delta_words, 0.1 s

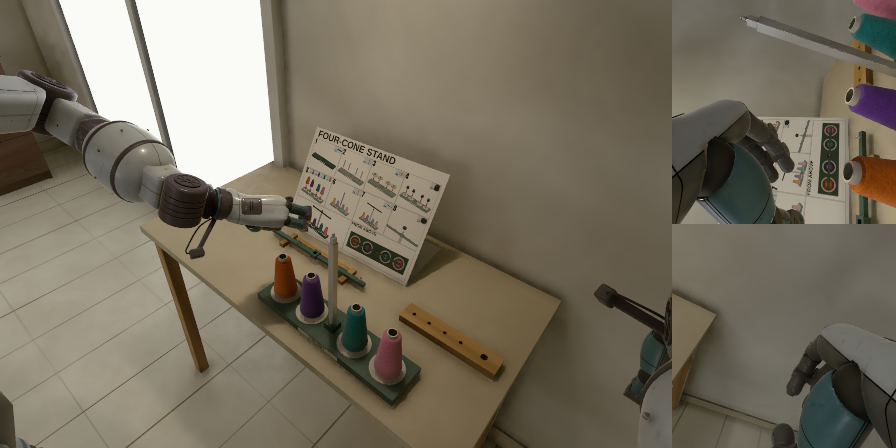R 457 547 344, 0 100 -1, 79 1 61, 20, tips 24 30 133, 25 87 135, 9 54 93. L -102 596 766, 33 71 62, -94 30 14, 42, tips 21 -27 153, 34 -89 154, 9 -89 155. Base. Camera 789, 1 61 79, 100 -1 0

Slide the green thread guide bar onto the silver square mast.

R right 0 open 1t500499500i500500500m500500499 L right 9 down 7 away 20 tipnear 8 ccw 6 open 1t500500500i500500500m500500500 B500500500
